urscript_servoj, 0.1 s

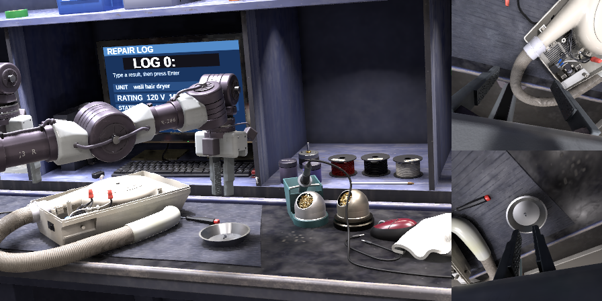R joints 81 35 14 18 -39 -112 18, 581 -558 1020, -15 0 -99, -27 -96 4, 22. L joints 134 -14 -134 83 -37 48 -167, 508 -79 1078, 0 0 -100, 0 -100 0, 104. Torso joints 735. Camera -829 -1184 1507, 89 38 -24, 37 -92 -10
servoj([1.4189, 0.6178, 0.2421, 0.3065, -0.6881, -1.9526, 0.3074]) # right
rq_move(201) # right
servoj([2.3337, -0.2454, -2.3397, 1.4442, -0.6470, 0.8367, -2.9111]) # left
rq_move(0) # left
set_torso([0.735])

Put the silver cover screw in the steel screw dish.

halt
